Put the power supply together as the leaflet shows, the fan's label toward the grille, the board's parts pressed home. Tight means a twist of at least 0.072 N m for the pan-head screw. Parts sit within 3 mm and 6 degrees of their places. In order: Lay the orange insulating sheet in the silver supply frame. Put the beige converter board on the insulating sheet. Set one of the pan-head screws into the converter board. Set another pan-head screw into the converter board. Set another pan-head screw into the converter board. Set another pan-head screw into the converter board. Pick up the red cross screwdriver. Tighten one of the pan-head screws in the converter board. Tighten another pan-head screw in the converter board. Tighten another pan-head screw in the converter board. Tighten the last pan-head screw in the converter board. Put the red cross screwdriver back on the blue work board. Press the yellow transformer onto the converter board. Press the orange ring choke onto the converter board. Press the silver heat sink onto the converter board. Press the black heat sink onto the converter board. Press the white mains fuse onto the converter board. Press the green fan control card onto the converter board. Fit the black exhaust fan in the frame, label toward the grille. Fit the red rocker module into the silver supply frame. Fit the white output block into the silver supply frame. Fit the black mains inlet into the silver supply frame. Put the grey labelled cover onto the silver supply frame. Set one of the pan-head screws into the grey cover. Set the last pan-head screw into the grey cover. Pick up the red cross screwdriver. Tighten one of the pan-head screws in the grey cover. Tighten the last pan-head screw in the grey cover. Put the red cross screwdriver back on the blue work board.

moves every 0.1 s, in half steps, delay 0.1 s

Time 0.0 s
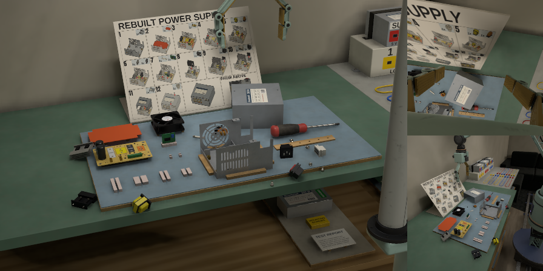C528 R535658693500600500596500529176e584510607

hold
B500496505
B500484518
B500469534
B499457548
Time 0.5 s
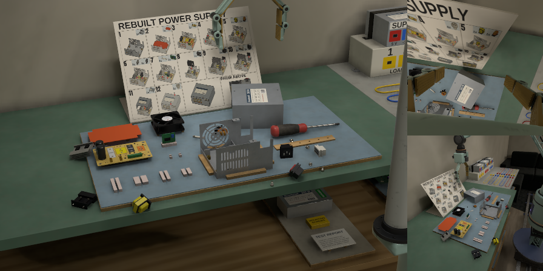C528 R532658690500600500594500534176e586510607

B497450557
B495447560
B493449557
B491458548
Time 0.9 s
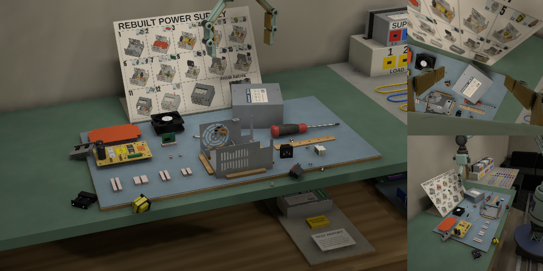C528 R525658674501600500587499550176e592510602

B492471535
B496485519
hold
hold
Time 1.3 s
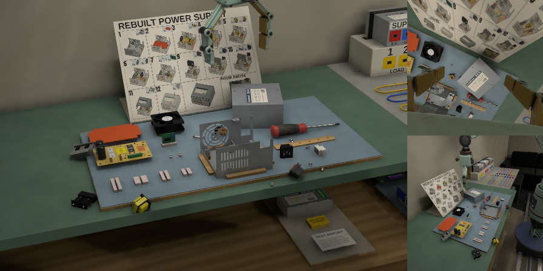C528 R523658667500600501583499556176e595509598

hold
hold
hold
R485504495
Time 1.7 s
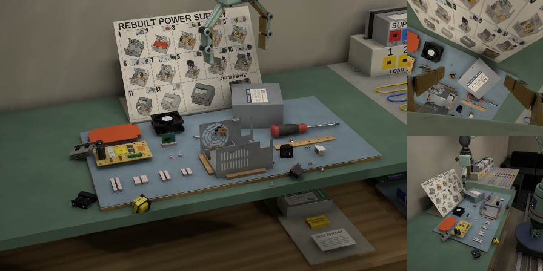C528 R523658667500600500583500556176e595510599

R468512488500502500486
R441522476500506500500
R418530469500508500478
R399534461500508500500
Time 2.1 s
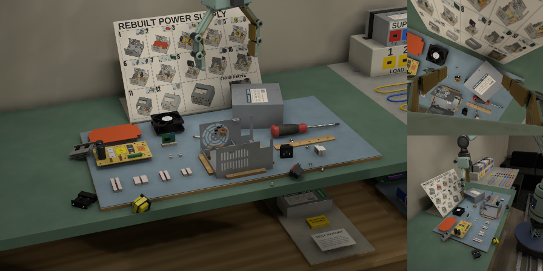C528 R511663662500600500585500553153e587514598

R395536461500510500500
R392536460501510502500
R392538460502512503500
R394536459500512504500
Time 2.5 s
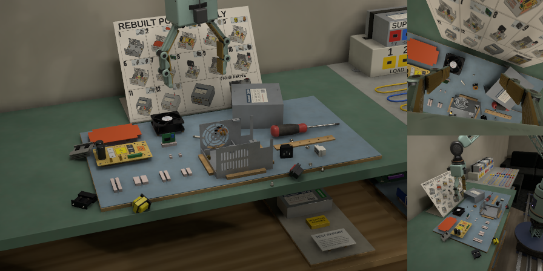C528 R488670653502600500589498545153e570526596

R392536460500512504500
R392538460500512504500
R392536460500512504500
R395536461500510504500
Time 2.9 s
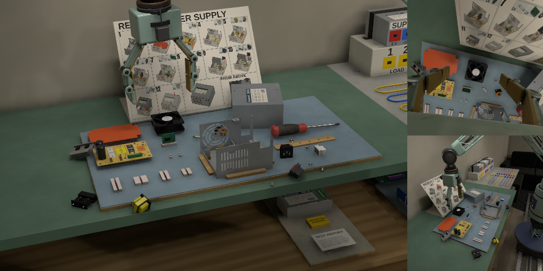C528 R465678644502600500593498537153e554540593

R395536461500510504500
R398536462500508504500
R407532466501508506500
R431524475
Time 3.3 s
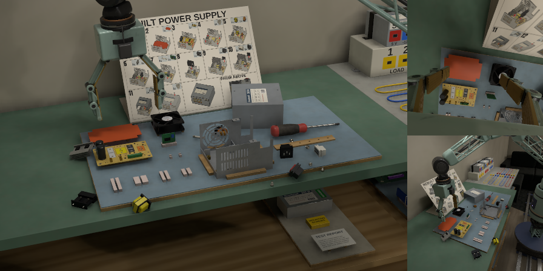C528 R443686635502600500595498530153e540557589

R457514485500502504500
R479506496
R493502499
R500500500500500504500
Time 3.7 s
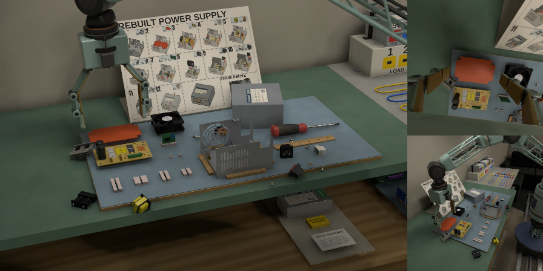C528 R437688633501600500596499529153e537562588

hold
hold
hold
hold
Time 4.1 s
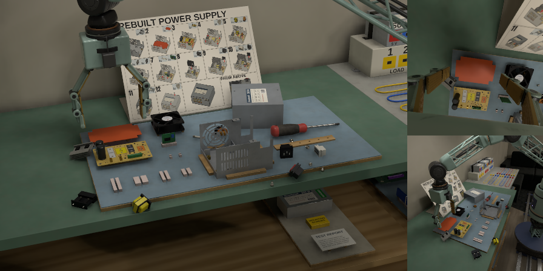C528 R437688633500600500596500529153e537560588

R499498503
hold
hold
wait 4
R499512498
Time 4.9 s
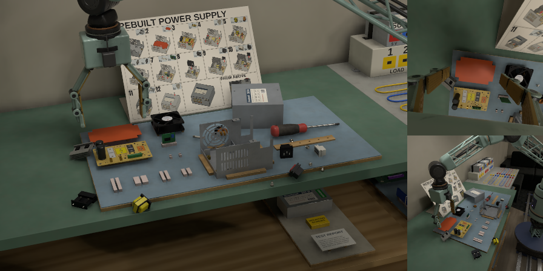C528 R437688633500600500596500529153e537560588

R499526498
R500538500
R502540499
R500532500
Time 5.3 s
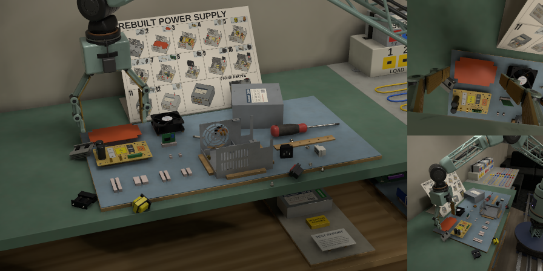C528 R437694633500600500596500529153e536564589

R500520500
R500508500
hold
hold
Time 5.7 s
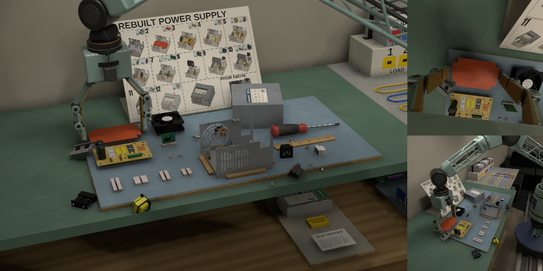C528 R437698633500600500596500529153e535565589

R500500500500500500484
hold
hold
hold
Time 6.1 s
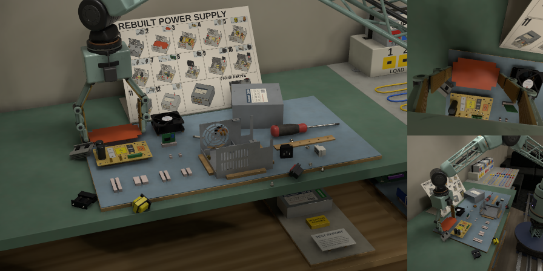C528 R437698633500600500596500529139e535565589

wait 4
R502494499
R502486499
R510466497
R520450491
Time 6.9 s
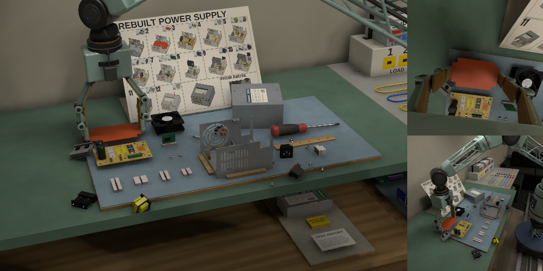C528 R437695633500600500596500529139e536562588

R547434478
R573434466
R591440458
R596454455
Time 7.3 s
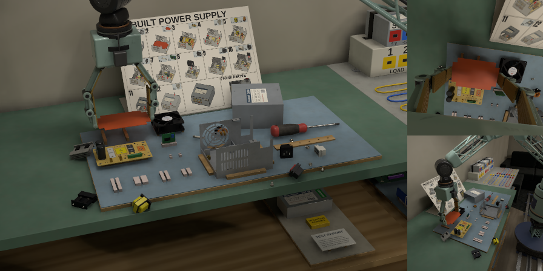C528 R449682627499600501596501529139e548541583

R600466453
R603470451
R605476450
R605480450
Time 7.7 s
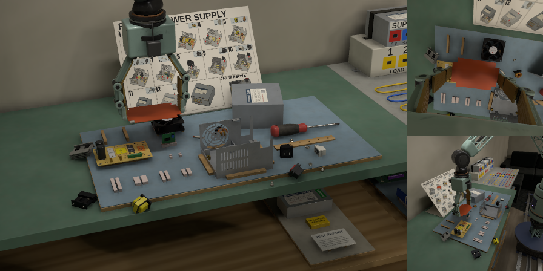C528 R471675617498600501596502529139e564521576

R605486450
R606490451
R606496451
R603500451
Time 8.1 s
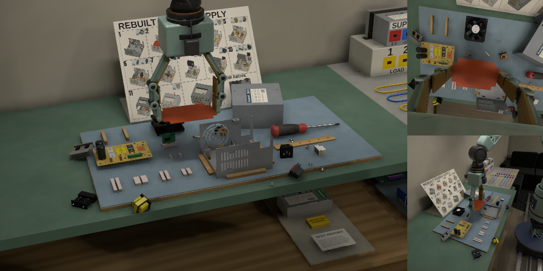C528 R495672607498600501596502529139e579507569

R599508451
R588514457
R564516471
R538516483
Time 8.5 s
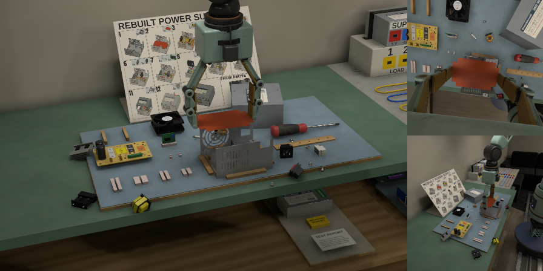C528 R515674597498600501596502529139e588500565

R517510493
hold
R500502500
hold
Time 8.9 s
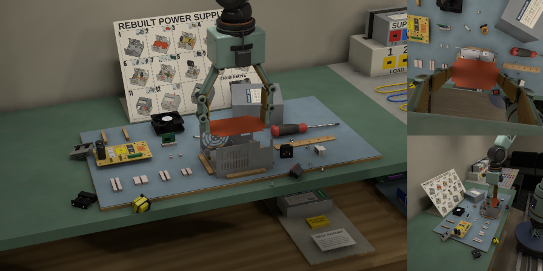C528 R519675595499600500596501529139e588500565

R500500500499500498500
hold
hold
hold
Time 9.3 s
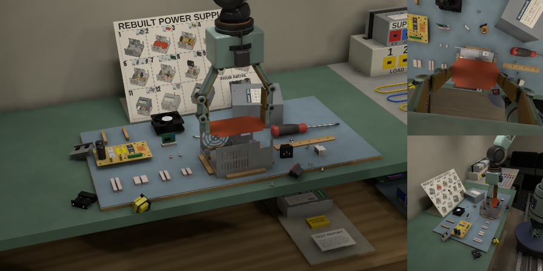C528 R519676595500600500596500529139e588500565

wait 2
R500506500
R500514500
R500528500
R500540500502500499500
